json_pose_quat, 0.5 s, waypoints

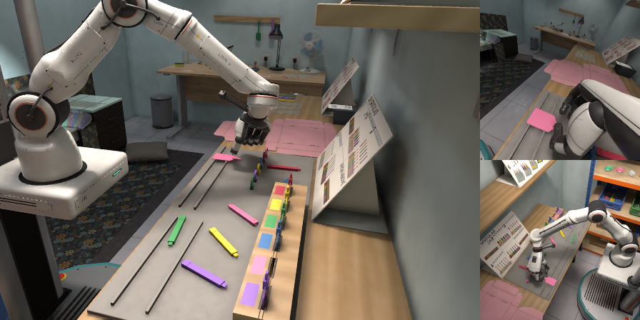R 508 349 854, -35 0 -94, 3 100 -1, 11, tips 24 44 155, 25 90 157, 8 62 105, -14 57 94, -30 56 84. Base. Camera 743 -712 1315, -18 89 -42, 98 21 3
{"arm": {"position": [0.508, 0.349, 0.854], "rotation": [0.175, -0.013, -0.984, 0.001], "gripper": 0.011, "thumb": [0.024, 0.044, 0.155], "index": [0.025, 0.090, 0.157], "middle": [0.008, 0.062, 0.105], "ring": [-0.014, 0.057, 0.094], "little": [-0.030, 0.056, 0.084]}, "base": [0.000, 0.000, 0.000]}

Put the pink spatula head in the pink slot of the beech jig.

{"arm": {"position": [0.508, 0.348, 0.809], "rotation": [0.177, -0.014, -0.984, -0.003], "thumb": [0.024, 0.043, 0.155], "index": [0.024, 0.090, 0.156]}}
